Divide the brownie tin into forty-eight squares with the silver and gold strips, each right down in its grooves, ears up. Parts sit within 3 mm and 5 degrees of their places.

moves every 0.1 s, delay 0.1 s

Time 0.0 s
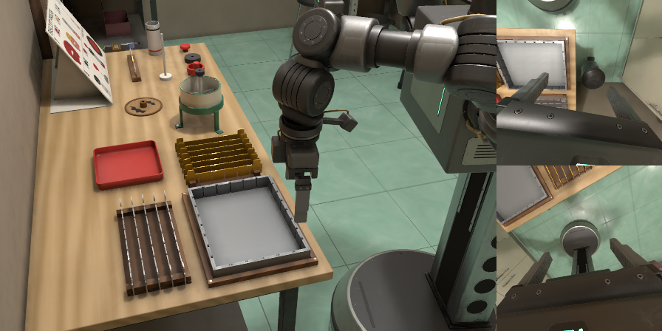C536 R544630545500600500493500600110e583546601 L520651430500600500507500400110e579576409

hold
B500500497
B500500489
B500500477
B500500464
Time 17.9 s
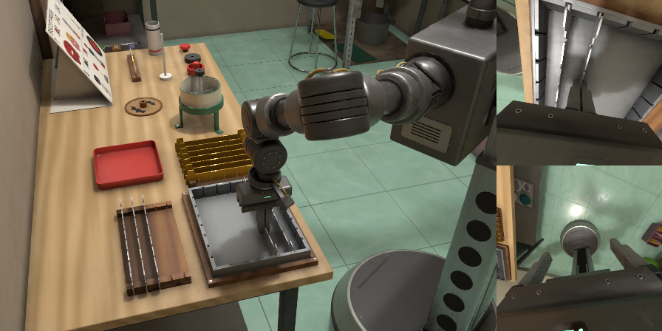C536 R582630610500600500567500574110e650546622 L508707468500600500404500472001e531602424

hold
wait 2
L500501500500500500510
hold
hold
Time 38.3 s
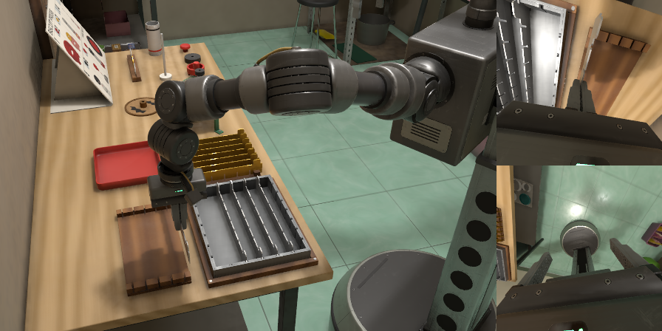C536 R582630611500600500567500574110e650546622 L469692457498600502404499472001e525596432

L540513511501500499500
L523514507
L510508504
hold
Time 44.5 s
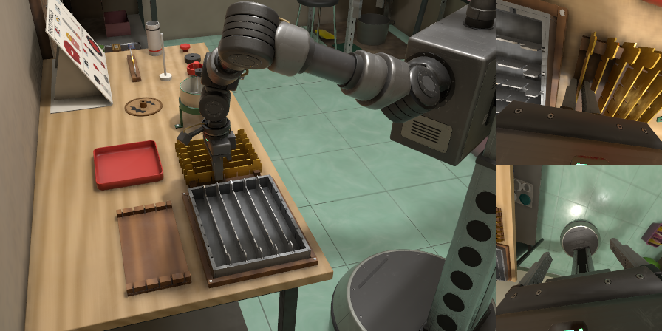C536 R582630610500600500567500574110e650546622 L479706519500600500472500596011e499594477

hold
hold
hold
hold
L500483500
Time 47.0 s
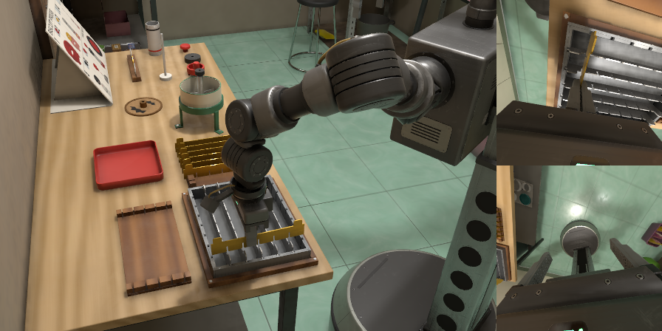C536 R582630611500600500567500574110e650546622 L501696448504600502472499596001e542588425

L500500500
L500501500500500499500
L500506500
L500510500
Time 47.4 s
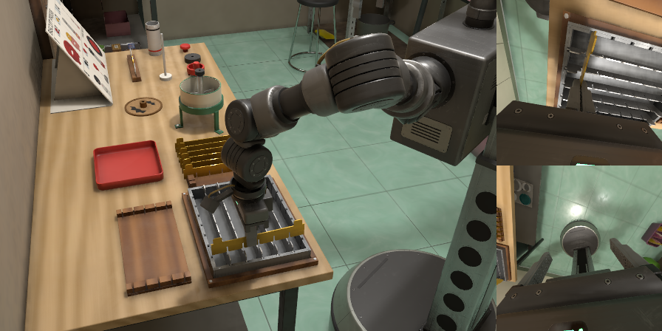C536 R582630610500600500567500574110e650546622 L501696448505600502472500596001e542588425

L498509500
L497505499
L498502499499499502500
L499503500499499504500
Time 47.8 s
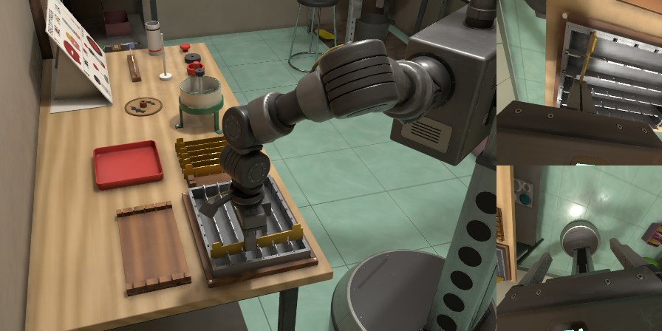C536 R582630610500600500567500574110e650546622 L500699448504600501472500596001e540590424

L500505500499500504500
L501508500499500503500
L501511500
L501513501
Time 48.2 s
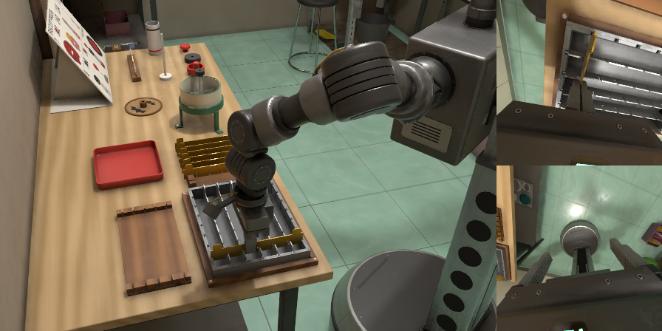C536 R582630610500600500567500574110e650546622 L500702448500600500471500596001e540592423

L500513500
L500511500
L500507500
hold
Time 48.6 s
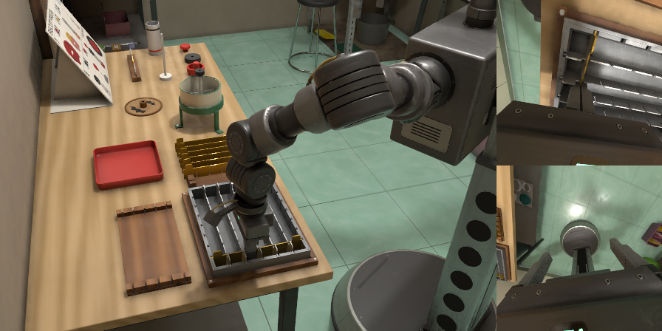C536 R582629610500600500567500574110e650546622 L500706448500600500471500596001e538594423

hold
hold
L501502500500500500510
hold
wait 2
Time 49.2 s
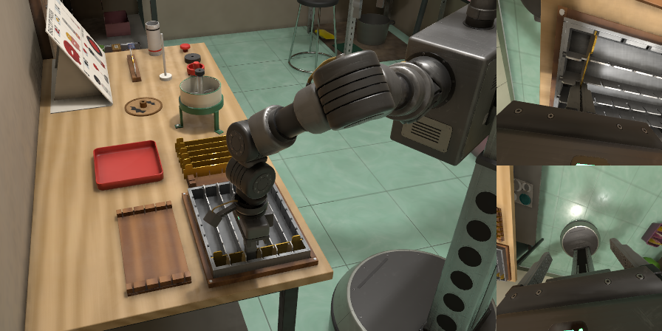C536 R582630611500600500567500574110e650546622 L500707448500600500471500596011e538595423

L500497501
L500484501
L500471503
L496467515
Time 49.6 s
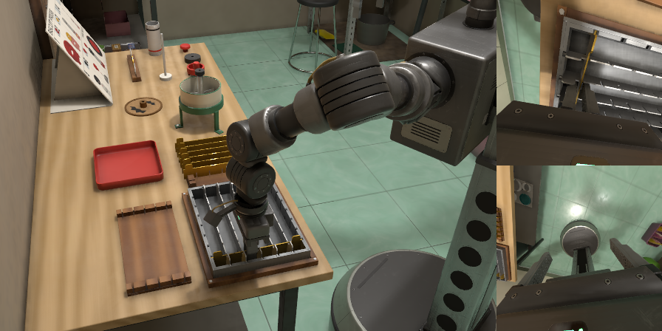C536 R582630610500600500567500574110e650546622 L500704448500600500471500596011e540591424

L492472530
L487484544
L485494550
L485500553
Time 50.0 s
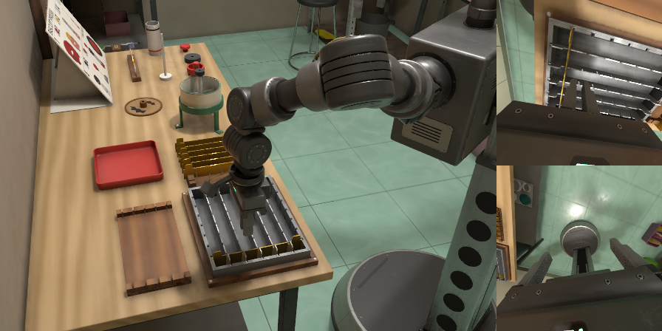C536 R582629611500600500567500574110e650546622 L497694461500600500471500596011e534591428

L485500553
L485500553e462517525
L485499553e464510531
L484499554e466499540
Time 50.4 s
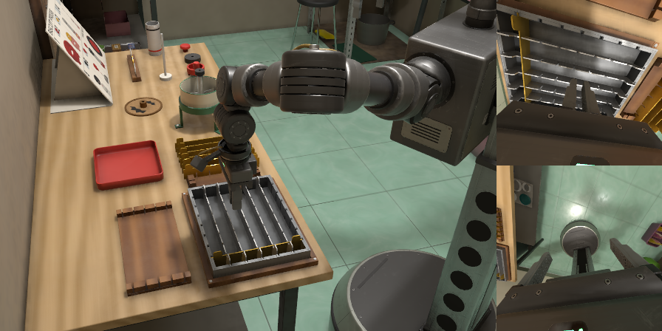C536 R582630610500600500567500574110e650546621 L490694481500600500471501596011e519597438

L484498555
L485499554
L485499554
L484498555
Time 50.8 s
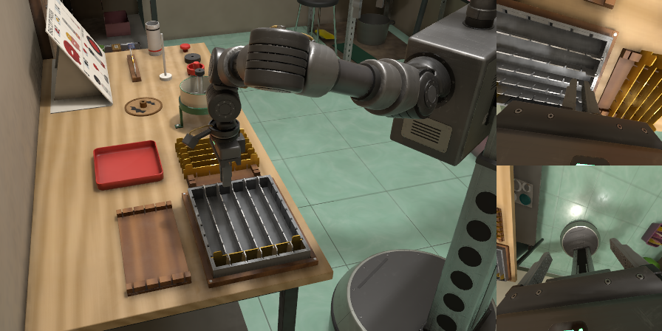C536 R582630610500600500567500574110e650546621 L484694502500600499471501596011e507592458

L485498553
L487499546501501500500
L490499537
L494499521
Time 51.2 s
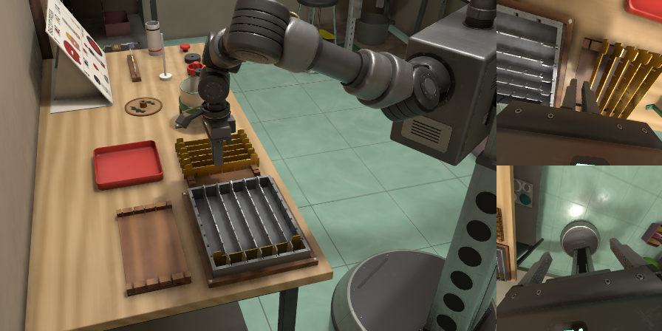C536 R582630611500600500567500574110e650546621 L479694520501600499471501596011e503590474

hold
hold
hold
hold
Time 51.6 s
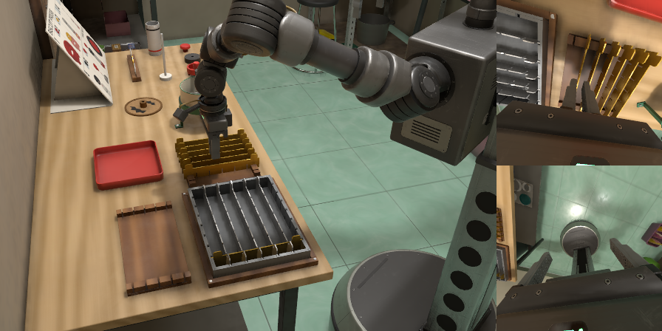C536 R582629610500600500567500574110e650546622 L477694525501600500472500596011e502589479

L500509501
L501518501
L501525500
L500524499
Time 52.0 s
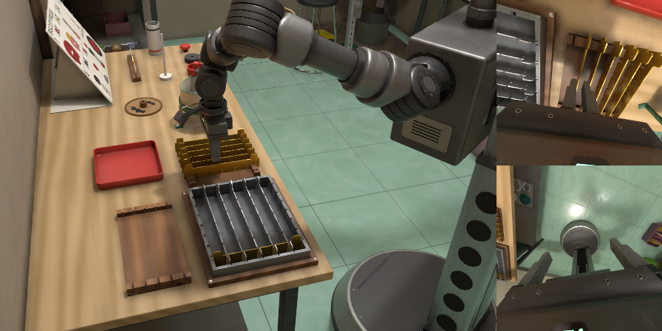C536 R582630611500600500567500574110e650546622 L478697525500600500472500596011e500591480

L500520500
L500515500
L500508500
L500503500
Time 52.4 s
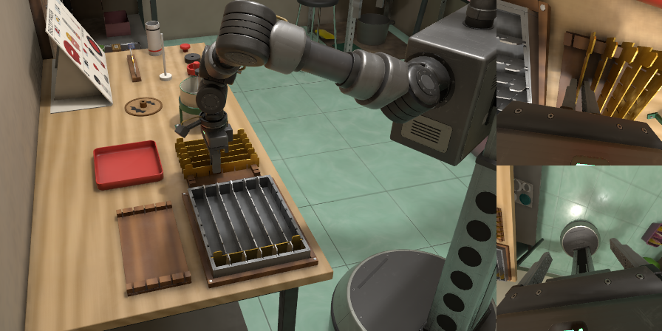C536 R582630610500600500567500574110e650546622 L477706525501600500472500596011e498596482

hold
L501500500500500500489
hold
hold
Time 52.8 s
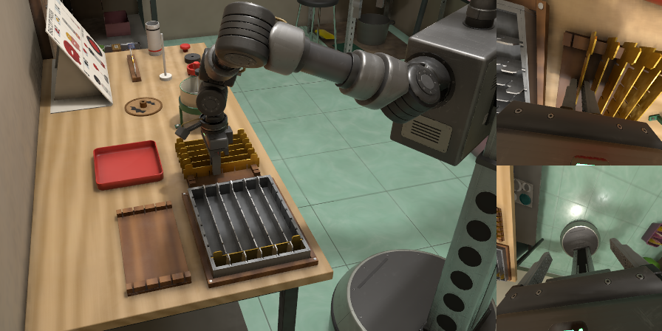C536 R582630610500600500567500574110e650546622 L478706525500600500472500596002e498596481

hold
hold
hold
L500484500
L500468497
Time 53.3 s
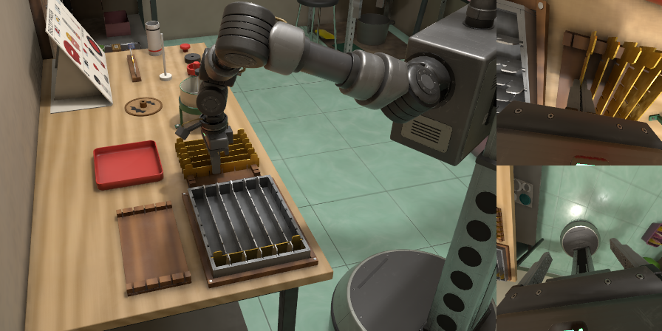C536 R582630610500600500567500574110e650546622 L478705525501600500472500596001e498595481

L504461486
L509467472
L512481457
L514493447500500499500
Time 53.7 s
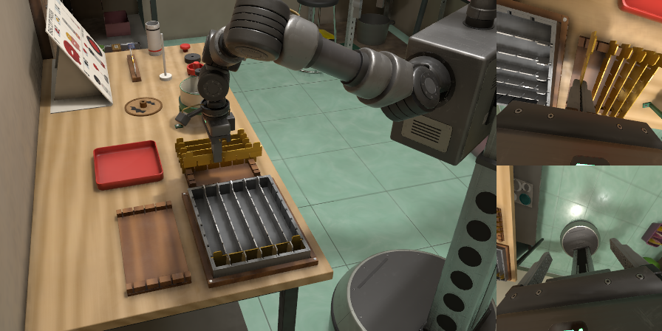C536 R582630611500600500567500574110e650546622 L480692516500600500472500596001e505589468

L516500442500500498500
L517501442
L517501442500500499500
L517500443500500499500e532514448
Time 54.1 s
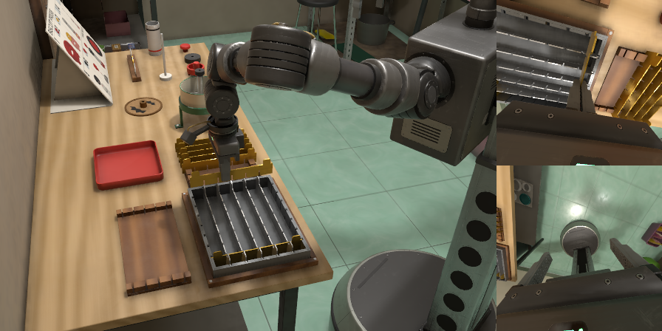C536 R582630610500600500567500574110e650546622 L486692495502600501472499596001e511593450

L517500442e536503458
L517500442499500499500e539490467
L517500441499500498500
L516501443
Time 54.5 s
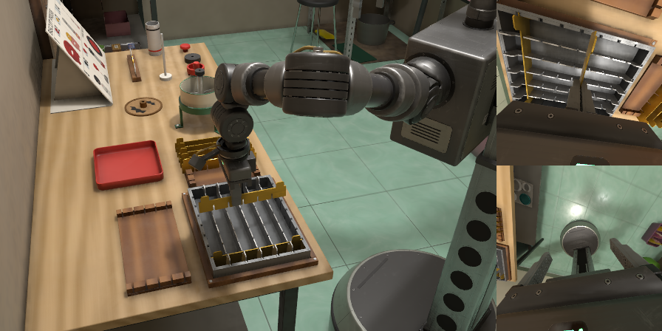C536 R582630610500600500567500574110e650546622 L494692470504600502472499596001e529594429

L513507454500499499500
L509513469
L504511484
L501505494
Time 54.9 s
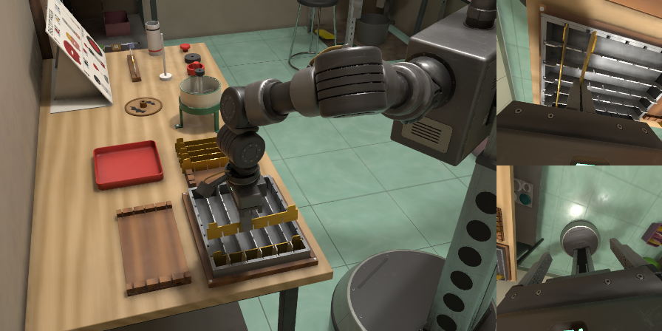C536 R582629610500600500567500574110e650546622 L498696457505600502471499596001e537592425

hold
hold
hold
L500505500
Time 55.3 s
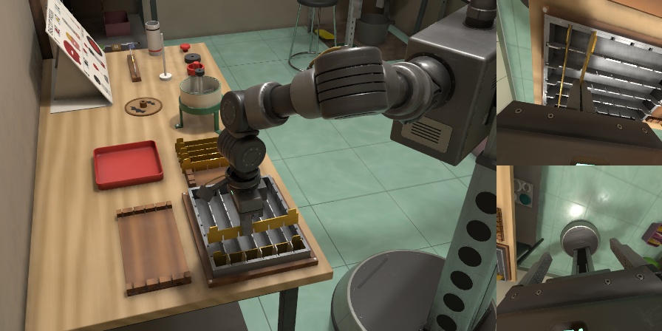C536 R582630610500600500567500574110e650546622 L498696456504600502471500596001e537592425

L500510500
L499509500
L497505500499501500500
L498502499499501502500
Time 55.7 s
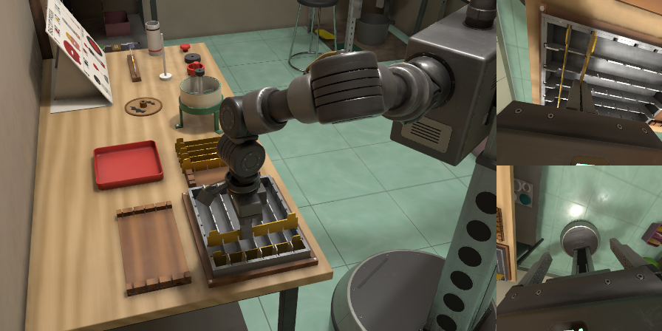C536 R582630610500600500567500574110e650546622 L498699456505600501472500596001e536594425

L499503500499500504500
L500505500
L501508500499500502500
L501511500
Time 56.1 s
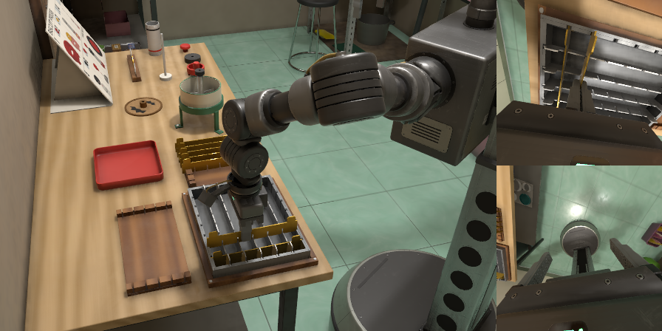C536 R582629610500600500567500574110e650546622 L498701456501600500472500596001e536595424

L501513500500500501500
L501513500
L500512500
L500507500
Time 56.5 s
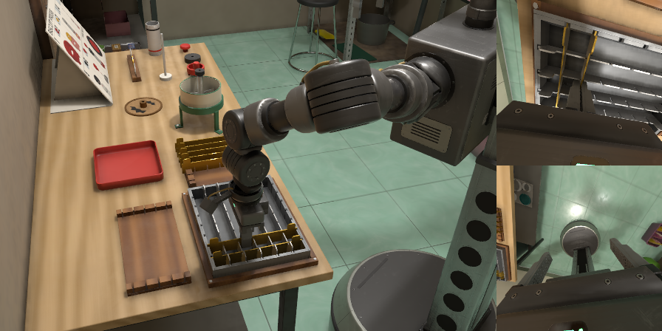C536 R582630610500600500567500574110e650546622 L498706456500600500472500596001e534598424

L500503500
hold
hold
L500501500500500500510
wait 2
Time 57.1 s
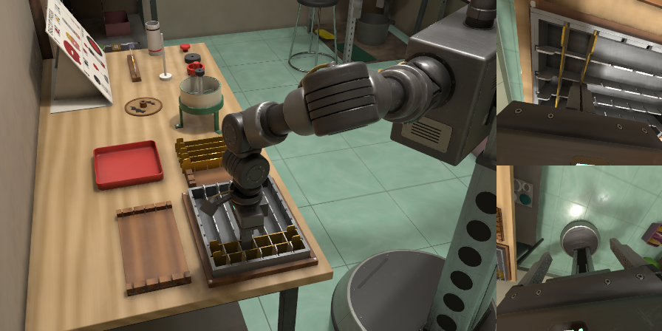C536 R582630611500600500567500574110e650546622 L498707456500600500472500596002e534598424

hold
L500491501
L500475501
L498466511
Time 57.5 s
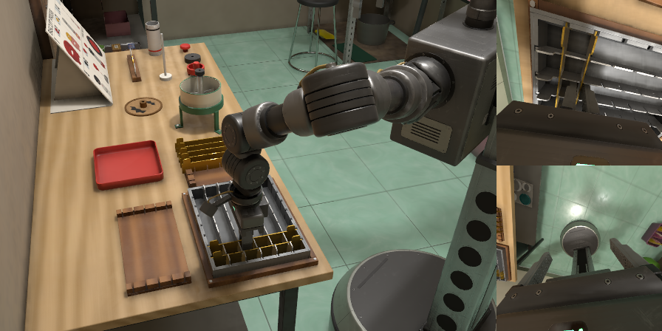C536 R582630610500600500567500574110e650546622 L498706456500600500472500596011e534598424

L493469529
L488480545
L484491555
L483498557
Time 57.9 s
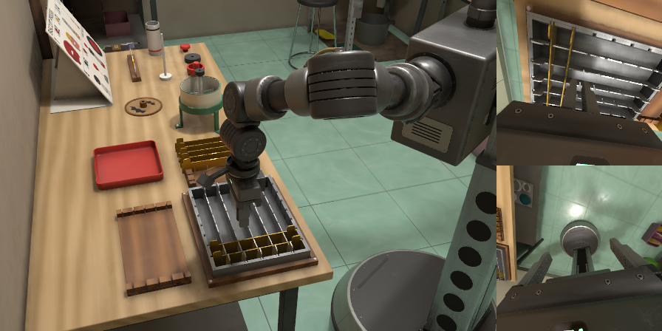C536 R583629610500600500567500574110e650546621 L494694468500600500472500596011e528597429

L485500554e459521528
L486499550e465505535
L486498550e469491543
L486499552
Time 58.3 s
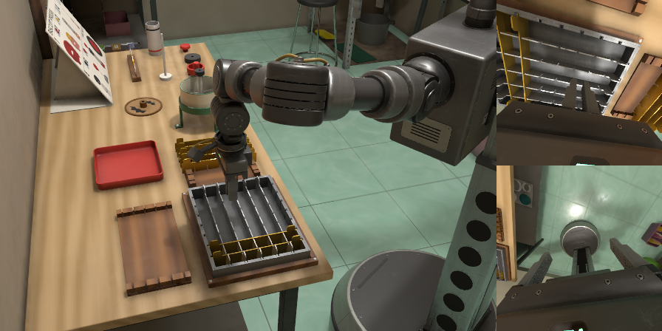C536 R582629610500600500567500574110e650546622 L489694487500600500472500596011e516601438

L484499556
L484499558
L483498561
L483498561
